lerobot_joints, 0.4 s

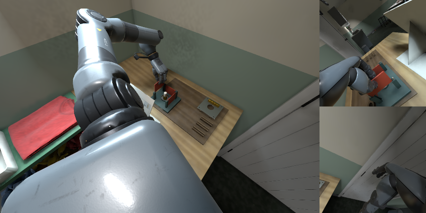R joints 105 45 -60 74 -105 92 -130, 602 1 560, 0 0 -100, 100 0 0, 96, tips 17 -13 122, 29 106 123, 6 107 125, -18 107 121. L joints 22 97 -52 73 150 -76 -110, 379 552 155, -2 -9 -100, -24 97 -8, 0, tips 17 -39 123, 24 -54 124, 6 -53 124, -13 -42 57. Torso joints 753. Base. Head 59 55. Camera 87 62 697, 30 49 -82, 86 -51 0
{"right_j1.pos": 104.8, "right_j2.pos": 44.9, "right_j3.pos": -60.1, "right_j4.pos": 73.8, "right_j5.pos": -104.6, "right_j6.pos": 92.2, "right_j7.pos": -130.1, "right_grip.pos": 100, "right_thumb_x.pos": 16.8, "right_thumb_y.pos": -12.7, "right_thumb_z.pos": 121.9, "right_index_x.pos": 29.1, "right_index_y.pos": 106.0, "right_index_z.pos": 123.5, "right_middle_x.pos": 5.6, "right_middle_y.pos": 107.0, "right_middle_z.pos": 124.6, "right_ring_x.pos": -18.0, "right_ring_y.pos": 106.8, "right_ring_z.pos": 121.1, "left_j1.pos": 22.5, "left_j2.pos": 96.8, "left_j3.pos": -52.3, "left_j4.pos": 73.2, "left_j5.pos": 150.4, "left_j6.pos": -75.5, "left_j7.pos": -110.5, "left_grip.pos": 0, "left_thumb_x.pos": 17.0, "left_thumb_y.pos": -38.8, "left_thumb_z.pos": 122.8, "left_index_x.pos": 24.1, "left_index_y.pos": -54.1, "left_index_z.pos": 124.2, "left_middle_x.pos": 5.6, "left_middle_y.pos": -53.0, "left_middle_z.pos": 124.0, "left_ring_x.pos": -13.5, "left_ring_y.pos": -42.1, "left_ring_z.pos": 56.8, "t1.pos": 753.3, "forward.pos": 0.0, "left.pos": 0.0, "turn_left.pos": 0.0, "pan.pos": 59.0, "tilt.pos": 54.9}

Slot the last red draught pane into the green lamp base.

{"right_j1.pos": 104.9, "right_j2.pos": 44.9, "right_j3.pos": -60.1, "right_j4.pos": 73.8, "right_j5.pos": -104.6, "right_j6.pos": 92.2, "right_j7.pos": -130.1, "right_grip.pos": 100, "right_thumb_x.pos": 16.8, "right_thumb_y.pos": -12.7, "right_thumb_z.pos": 121.9, "right_index_x.pos": 29.1, "right_index_y.pos": 105.9, "right_index_z.pos": 123.5, "right_middle_x.pos": 5.6, "right_middle_y.pos": 107.0, "right_middle_z.pos": 124.6, "right_ring_x.pos": -18.0, "right_ring_y.pos": 106.8, "right_ring_z.pos": 121.1, "left_j1.pos": 22.2, "left_j2.pos": 96.5, "left_j3.pos": -52.3, "left_j4.pos": 73.1, "left_j5.pos": 150.4, "left_j6.pos": -75.1, "left_j7.pos": -110.8, "left_grip.pos": 0, "left_thumb_x.pos": 18.8, "left_thumb_y.pos": -49.1, "left_thumb_z.pos": 119.5, "left_index_x.pos": 24.1, "left_index_y.pos": -48.1, "left_index_z.pos": 122.1, "left_middle_x.pos": 5.6, "left_middle_y.pos": -47.7, "left_middle_z.pos": 121.4, "left_ring_x.pos": -13.2, "left_ring_y.pos": -41.3, "left_ring_z.pos": 57.3, "t1.pos": 753.3, "forward.pos": 0.0, "left.pos": 0.0, "turn_left.pos": 0.0, "pan.pos": 59.0, "tilt.pos": 54.9}
